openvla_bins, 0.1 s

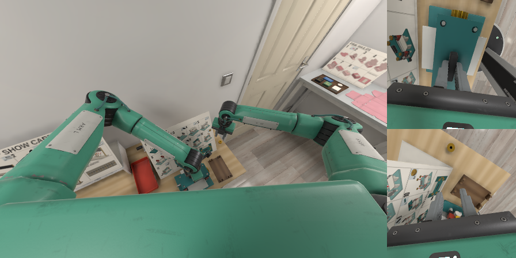R 155 39 752, 0 58 82, 92 32 -22, 32. L 1 243 688, 2 57 82, 46 72 -52, 13. Base. Camera 840, 0 -58 -82

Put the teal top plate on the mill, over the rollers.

128 128 128 128 128 128 75 128 131 131 128 128 128 0 128 128 128
